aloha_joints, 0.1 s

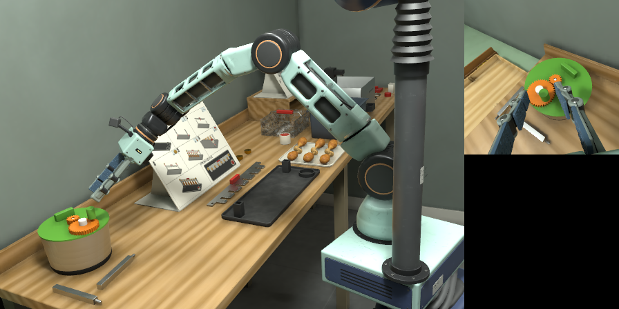R joints -16 38 1 83 60 38 90, 671 346 211, 35 67 -65, 89 -45 1, 51. Torso joints 341. Base. Camera -450 952 714, 67 -66 -34, -73 -68 -9
[-0.271, 0.655, 0.017, 1.443, 1.055, 0.669, 1.576, 0.37, 0.341, 0.000, 0.000, 0.000]

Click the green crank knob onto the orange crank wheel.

[-0.234, 0.580, 0.010, 1.506, 1.048, 0.715, 1.569, 0.58, 0.341, 0.000, 0.000, 0.000]
